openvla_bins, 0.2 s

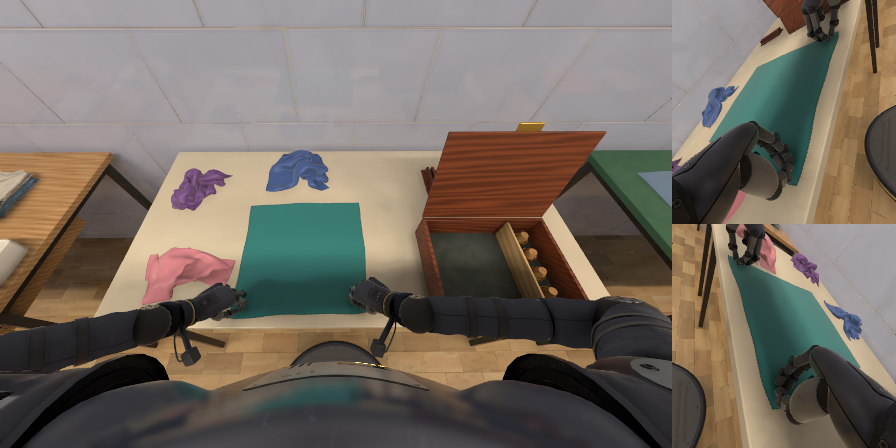R 73 230 675, -3 52 85, -73 -59 34, 1, tips 17 43 119, 23 59 123, 6 60 122, -10 40 63, -21 40 56. L -282 242 667, 2 52 85, -68 63 -37, 0, tips 17 -44 119, 23 -58 123, 6 -60 122, -10 -40 63, -21 -39 57. Base. Head 0 57. Camera 706, 0 -54 -84

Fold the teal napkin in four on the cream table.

128 128 128 128 128 128 34 126 108 136 129 137 132 129 136 133 128 128 130 128 127 131 128 128 128 128 128 128 67 126 148 135 129 117 131 129 120 132 128 128 130 128 129 131 128 128 128 128 128
